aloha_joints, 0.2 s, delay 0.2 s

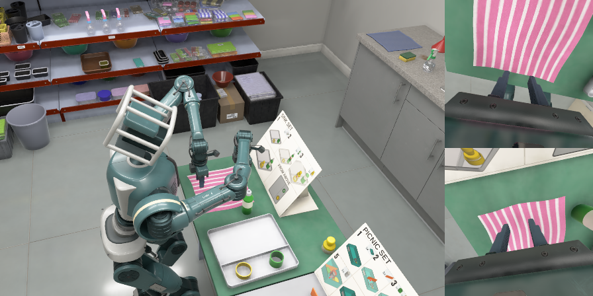R joints 89 -12 -91 55 -90 89 -114, 486 121 83, 0 0 -100, 2 -100 0, 40. L joints 117 35 -119 137 -84 65 -83, 284 114 81, 1 -1 -100, 2 -100 1, 40. Torso joints 346. Base. Camera -42 -1071 1390, 25 70 -67, 95 -31 3
[2.036, 0.604, -2.076, 2.398, -1.472, 1.136, -1.442, 0.36, 1.561, -0.202, -1.593, 0.963, -1.566, 1.549, -1.992, 0.36, 0.346, 0.000, 0.000, 0.000]

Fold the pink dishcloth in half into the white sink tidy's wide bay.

[1.917, 0.559, -2.168, 2.371, -1.659, 1.073, -1.372, 0.36, 1.476, -0.208, -1.648, 0.935, -1.610, 1.471, -2.009, 0.36, 0.345, 0.000, 0.000, 0.000]
